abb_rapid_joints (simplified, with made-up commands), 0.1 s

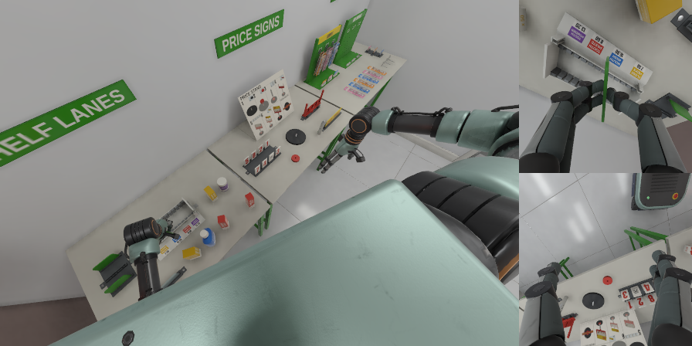R joints -31 88 105 79 -60 -73, 358 -508 290, 0 0 -100, 0 100 0, 126, tips 0 -75 146, 12 74 147, -12 74 147. L joints -10 0 104 -6 -77 -39, 427 263 159, 28 11 -95, -75 64 -15, 0, tips 0 7 143, 12 -8 146, -12 -8 145. Torso joints 945. Base. Camera 114 -30 911, 47 -21 -86, -42 -91 0
T_ROB_R: MoveAbsJ [-31.4,87.6,104.6,79.1,-60.4,-73.2], v10, fine, tool0;
T_ROB_R: g_MoveTo 126.1;
T_ROB_R: Set_thumb [0.0,-74.9,145.6];
T_ROB_R: Set_index [11.5,73.6,146.7];
T_ROB_R: Set_middle [-11.5,73.6,146.7];
T_ROB_L: MoveAbsJ [-10.3,0.4,103.7,-5.9,-76.9,-38.9], v10, fine, tool0;
T_ROB_L: g_MoveTo 0.0;
T_ROB_L: Set_thumb [0.0,7.3,143.4];
T_ROB_L: Set_index [11.5,-7.6,145.7];
T_ROB_L: Set_middle [-11.5,-8.0,145.4];
Set_torso [945.0];
Set_base [0.0,0.0,0.0];

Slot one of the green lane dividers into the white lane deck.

T_ROB_R: MoveAbsJ [-31.3,87.4,104.7,78.9,-60.6,-73.2], v10, fine, tool0;
T_ROB_L: MoveAbsJ [-0.8,0.0,94.6,-4.1,-82.2,-48.2], v400, fine, tool0;
T_ROB_L: Set_thumb [0.0,-12.1,132.5];
T_ROB_L: Set_index [11.5,10.7,136.0];
T_ROB_L: Set_middle [-11.5,9.3,136.6];
Set_base [-0.1,-0.2,0.0];
